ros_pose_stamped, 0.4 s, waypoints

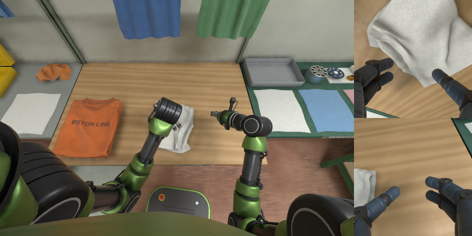R 518 -155 953, 66 0 -76, 1 -100 1, 37, tips 0 -28 146, 12 27 147, -12 26 146. L 453 82 942, 14 -17 -98, 78 63 0, 58, tips 0 38 145, 12 -37 147, -12 -37 147. Base. Head 8 60. Camera 98 9 1596, 49 7 -87, 14 -99 0
right_pose: {position: {x: 0.5178, y: -0.1546, z: 0.9535}, orientation: {x: 0.937, y: 0.007, z: 0.350, w: 0.004}}
right_gripper: {position: 0.0372}
right_thumb: {thumb_x: 0.0000, thumb_y: -0.0279, thumb_z: 0.1456}
right_index: {index_x: 0.0115, index_y: 0.0265, index_z: 0.1466}
right_middle: {middle_x: -0.0115, middle_y: 0.0263, middle_z: 0.1463}
left_pose: {position: {x: 0.4533, y: 0.0820, z: 0.9421}, orientation: {x: 0.429, y: 0.896, z: -0.049, w: 0.099}}
left_gripper: {position: 0.0576}
left_thumb: {thumb_x: 0.0000, thumb_y: 0.0376, thumb_z: 0.1455}
left_index: {index_x: 0.0115, index_y: -0.0370, index_z: 0.1466}
left_middle: {middle_x: -0.0115, middle_y: -0.0371, middle_z: 0.1468}
base: {forward: 0.0000, left: 0.0000, turn_left: 0.000}
head: {pan: 0.138, tilt: 1.049}

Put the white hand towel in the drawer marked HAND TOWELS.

right_pose: {position: {x: 0.5351, y: -0.1353, z: 0.9509}, orientation: {x: 0.874, y: 0.207, z: 0.430, w: 0.092}}
right_gripper: {position: 0.0369}
right_index: {index_x: 0.0115, index_y: 0.0268, index_z: 0.1466}
right_middle: {middle_x: -0.0115, middle_y: 0.0264, middle_z: 0.1463}
left_pose: {position: {x: 0.4718, y: 0.1063, z: 0.9418}, orientation: {x: 0.438, y: 0.893, z: -0.048, w: 0.093}}
left_gripper: {position: 0.0560}
left_thumb: {thumb_x: 0.0000, thumb_y: 0.0367, thumb_z: 0.1455}
left_index: {index_x: 0.0115, index_y: -0.0355, index_z: 0.1467}
left_middle: {middle_x: -0.0115, middle_y: -0.0361, middle_z: 0.1468}
base: {forward: -0.0001, left: -0.0001, turn_left: 0.000}
head: {pan: 0.140, tilt: 1.049}
